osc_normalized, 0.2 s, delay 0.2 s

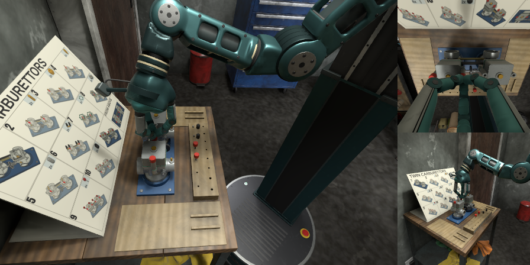R 464 -273 143, 0 -1 -100, -93 -36 0, 0, tips 0 -8 151, 6 3 150, -6 3 150. Base. Camera 657 40 520, -52 -46 -72, -72 69 8

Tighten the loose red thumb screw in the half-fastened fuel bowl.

[0.004, 0.002, -0.002, -0.004, -0.015, -0.430, 0.76, 0.000, 0.000, 0.000, 0.000, 0.000, 0.000, 0.000, 0.000, 0.000, 0.000, 0.000, 0.000]
